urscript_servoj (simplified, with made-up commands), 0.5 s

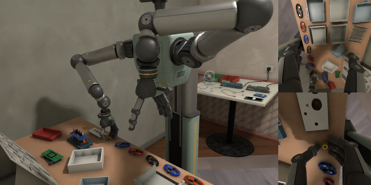R joints 80 40 -121 123 -62 -24 -19, 317 -188 21, -6 -2 -100, -99 -14 6, 24, tips 0 -20 145, 23 17 146, 0 21 146, -23 16 146. L joints 142 60 -127 127 -84 24 -30, 414 323 349, 1 1 -100, 100 0 1, 126, tips 0 76 145, 23 -74 147, 0 -74 147, -23 -74 147. Torso joints 813. Base. Camera 812 806 645, -57 -77 -30, -79 61 -5
right: servoj([1.3879, 0.6919, -2.1186, 2.1461, -1.0881, -0.4140, -0.3287])
right: rq_move(207)
right: set_thumb([0.000, -0.020, 0.145])
right: set_index([0.023, 0.017, 0.146])
right: set_middle([0.000, 0.021, 0.146])
right: set_ring([-0.023, 0.016, 0.146])
left: servoj([2.4743, 1.0538, -2.2197, 2.2162, -1.4623, 0.4110, -0.5246])
left: rq_move(0)
left: set_thumb([0.000, 0.076, 0.145])
left: set_index([0.023, -0.074, 0.147])
left: set_middle([0.000, -0.074, 0.147])
left: set_ring([-0.023, -0.074, 0.147])
set_torso([0.813])
set_base([0.000, 0.000, 0.0000])

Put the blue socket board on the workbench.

right: servoj([1.4051, 0.6980, -2.1103, 2.1684, -1.1071, -0.4032, -0.3102])
right: rq_move(192)
right: set_thumb([0.000, -0.025, 0.144])
right: set_index([0.023, 0.023, 0.146])
right: set_middle([0.000, 0.023, 0.146])
right: set_ring([-0.023, 0.023, 0.146])
set_base([0.000, 0.000, 0.0004])
